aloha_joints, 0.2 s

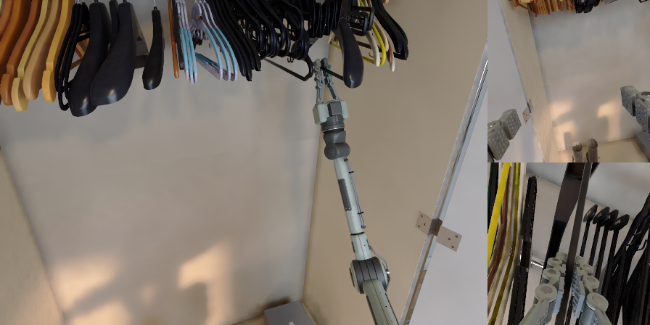R joints 51 69 20 73 54 3 -36, 409 -783 1465, 35 -37 86, 82 57 -9, 8. L joints 59 58 13 117 -73 78 11, 442 246 1276, 63 -77 -7, -77 -63 9, 116. Torso joints 282. Camera 210 175 1640, 38 -81 -45, -91 -42 -1
[1.030, 1.017, 0.224, 2.040, -1.269, 1.356, 0.190, 1.00, 0.899, 1.208, 0.346, 1.280, 0.951, 0.057, -0.635, 0.07, 0.282]

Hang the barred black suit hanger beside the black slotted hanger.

[1.029, 1.018, 0.226, 2.040, -1.269, 1.356, 0.190, 1.00, 0.831, 1.218, 0.368, 1.272, 0.956, 0.101, -0.612, 0.00, 0.282]
